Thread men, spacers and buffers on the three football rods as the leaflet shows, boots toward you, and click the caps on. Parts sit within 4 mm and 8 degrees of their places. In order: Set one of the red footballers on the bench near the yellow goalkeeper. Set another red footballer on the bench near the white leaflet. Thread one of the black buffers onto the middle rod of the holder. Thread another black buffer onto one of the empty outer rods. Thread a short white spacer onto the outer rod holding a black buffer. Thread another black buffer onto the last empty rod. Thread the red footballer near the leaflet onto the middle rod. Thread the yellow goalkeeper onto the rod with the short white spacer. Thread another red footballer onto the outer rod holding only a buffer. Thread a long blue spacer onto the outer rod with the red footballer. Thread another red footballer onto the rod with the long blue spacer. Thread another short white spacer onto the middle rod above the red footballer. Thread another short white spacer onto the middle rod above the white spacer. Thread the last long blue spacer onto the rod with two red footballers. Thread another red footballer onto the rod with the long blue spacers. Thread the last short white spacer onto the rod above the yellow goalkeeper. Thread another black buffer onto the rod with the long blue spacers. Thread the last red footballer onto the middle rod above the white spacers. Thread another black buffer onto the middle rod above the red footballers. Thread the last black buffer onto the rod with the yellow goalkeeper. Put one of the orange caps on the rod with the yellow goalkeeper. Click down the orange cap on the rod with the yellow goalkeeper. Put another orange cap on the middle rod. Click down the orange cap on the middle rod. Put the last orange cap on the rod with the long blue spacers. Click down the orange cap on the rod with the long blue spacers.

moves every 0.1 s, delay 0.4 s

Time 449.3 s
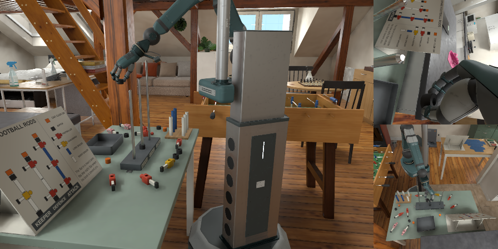C516 R428531568464587535430500428020t516529624i522564626m504563625e536433588

hold
hold
R500500501
hold
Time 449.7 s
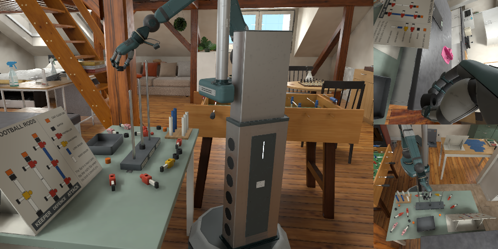C516 R428520573466587536427500431020t516529624i522564626m504563625e541431590

B493500500
B480500501
B465500501
B453500501
B444500501
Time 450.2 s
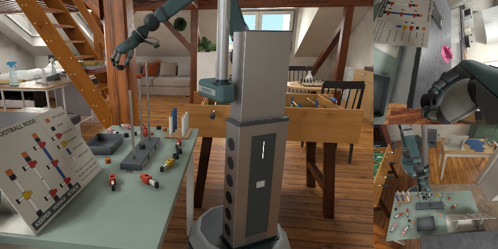C516 R428520574466587536427500431020t516529624i522564626m504563625e542431589

B439500501
B437500501
B439500501
B446500501
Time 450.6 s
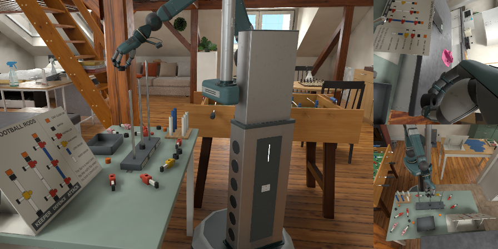C516 R433520559466587536427500431020t516529624i522564626m504563625e548431572

B455500500
Ri499488496 B467500500
B481500500
hold
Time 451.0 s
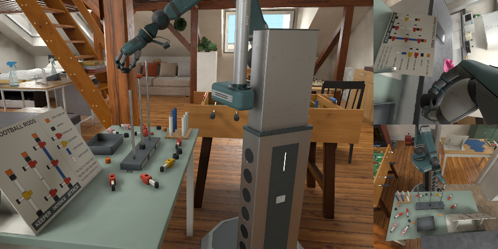C516 R443520534465587536428500431020t516529624i522564626m504563625e557431549

R499500502
hold
hold
hold
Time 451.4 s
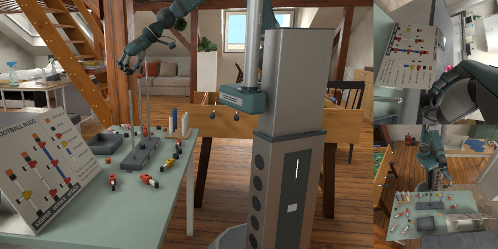C516 R447520522465586536428500431020t515529624i521564626m504563625e560431540

hold
hold
hold
R500508500
